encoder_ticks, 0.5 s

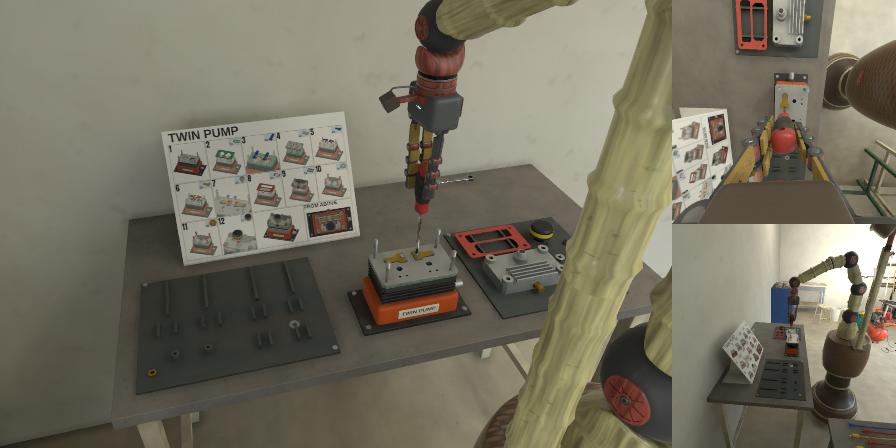R joints -16 -3 23 98 0 61 95, 508 135 1085, 1 0 -100, -98 -19 -1, 32. Torso joints 175. Base. Camera -275 417 1582, 80 -12 -59, -15 -99 0
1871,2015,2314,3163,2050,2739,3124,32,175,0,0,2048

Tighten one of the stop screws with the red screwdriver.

1873,2016,2317,3161,2047,2732,3863,22,175,0,0,2048
